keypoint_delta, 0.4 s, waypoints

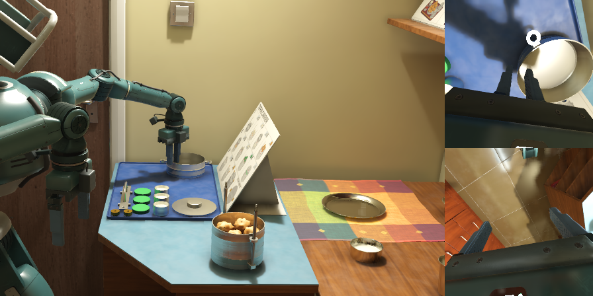R -264 522 1093, 1 100 1, 18 -1 98, 110. L -140 729 2092, 0 100 0, 65 0 76, 23. Base. Camera 797, 1 31 95, 100 -5 0

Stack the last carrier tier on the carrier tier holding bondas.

R501500501497499498498501498 L499521500497499496504499504 B499500500
